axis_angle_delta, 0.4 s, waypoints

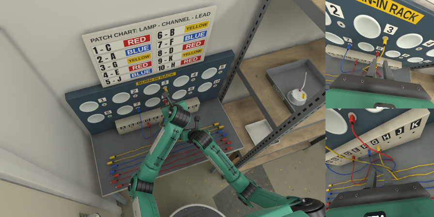R 629 -54 894, 64 20 -74, -2 -96 -27, 20. L 702 -3 1098, 70 -8 -71, 2 -99 14, 20. Base. Camera 211 208 2031, 45 -16 -88, -32 -95 1

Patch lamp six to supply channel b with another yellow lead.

right position: -3.0 -3.4 1.1; rotation: -0.14 0.14 -0.98 14.5
left position: -3.1 5.3 -3.5; rotation: 0.28 -0.10 0.95 15.9
base: 0.0 0.0 0.0
